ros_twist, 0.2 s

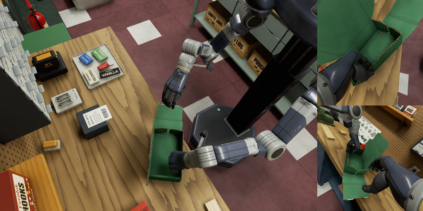R 516 -95 1038, 22 23 -95, 82 48 31, 60, tips 15 9 124, 21 84 125, 4 84 125, -13 85 122, -27 87 109. L 616 135 927, -16 19 -97, -64 73 25, 0, tips 15 -41 124, 19 -55 126, 4 -52 125, -13 -47 121, -27 -51 109. Base. Camera 859 267 1899, -27 -39 -88, -87 50 5

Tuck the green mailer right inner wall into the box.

right_twist: {linear: {x: -0.032, y: -0.043, z: 0.022}, angular: {x: 0.05, y: -0.32, z: 0.61}}
right_gripper: {position: 0.061}
right_thumb: {thumb_x: 0.000, thumb_y: 0.000, thumb_z: 0.000}
right_index: {index_x: 0.000, index_y: 0.000, index_z: 0.000}
right_middle: {middle_x: 0.000, middle_y: 0.000, middle_z: 0.000}
right_ring: {ring_x: 0.000, ring_y: 0.000, ring_z: 0.000}
right_little: {little_x: 0.000, little_y: 0.000, little_z: 0.000}
left_twist: {linear: {x: 0.000, y: 0.000, z: 0.000}, angular: {x: 0.00, y: 0.00, z: 0.00}}
left_gripper: {position: 0.000}
left_thumb: {thumb_x: -0.007, thumb_y: 0.001, thumb_z: 0.000}
left_index: {index_x: 0.000, index_y: 0.000, index_z: 0.000}
left_middle: {middle_x: 0.000, middle_y: 0.000, middle_z: 0.000}
left_ring: {ring_x: 0.002, ring_y: 0.005, ring_z: -0.003}
left_little: {little_x: 0.000, little_y: 0.000, little_z: 0.000}
cmd_vel: {linear: {x: 0.000, y: 0.000}, angular: {z: 0.00}}
